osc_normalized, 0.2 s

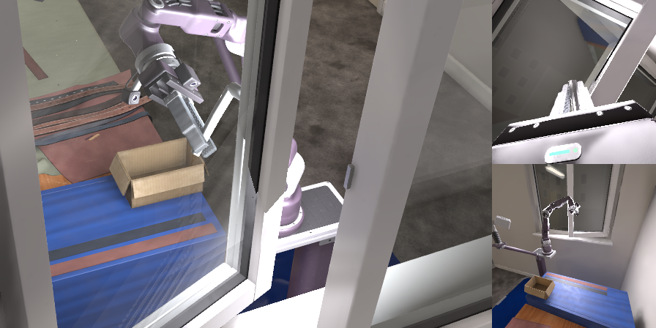R 403 224 1442, -9 95 -30, -66 -28 -69, 18. Camera 796 1094 2198, -37 -68 -64, -90 42 8

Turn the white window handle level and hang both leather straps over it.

[0.047, 0.024, 0.068, 0.085, -0.206, -0.005, 1.00]
